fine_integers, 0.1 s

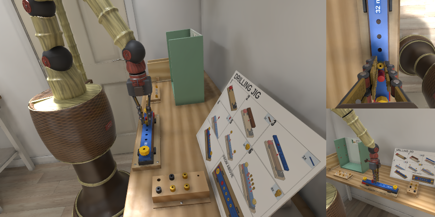R 480 -109 84, -1 0 -100, -96 -29 1, 14. Base. Camera 777 -727 488, -29 83 -47, 96 26 -12
47989,-10883,8441,25174,-18618,-100,1358,0,0,0

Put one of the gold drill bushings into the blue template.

48013,-10745,8434,24879,-18393,-119,795,-15,5,0
